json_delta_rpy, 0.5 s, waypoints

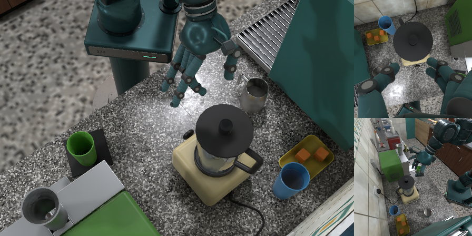R 526 336 402, 40 27 -87, 55 -84 0, 50, tips 0 -35 144, 35 102 129, 12 33 146, -12 33 146, -35 99 133. Camera 965 300 1134, -42 -4 -91, -12 99 2

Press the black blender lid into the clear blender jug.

{"arm": {"position": {"x": -1.9, "y": -1.3, "z": 2.2}, "rotation": {"roll": -0.1, "pitch": 0.1, "yaw": 0.0}, "grip": 0.40, "thumb": {"thumb_x": 0.0, "thumb_y": -0.6, "thumb_z": 0.1}, "index": {"index_x": 0.0, "index_y": -0.3, "index_z": 0.2}, "middle": {"middle_x": 0.0, "middle_y": 0.3, "middle_z": -0.1}, "ring": {"ring_x": 0.0, "ring_y": -0.6, "ring_z": -0.1}, "little": {"little_x": 0.0, "little_y": 3.9, "little_z": -3.9}}}
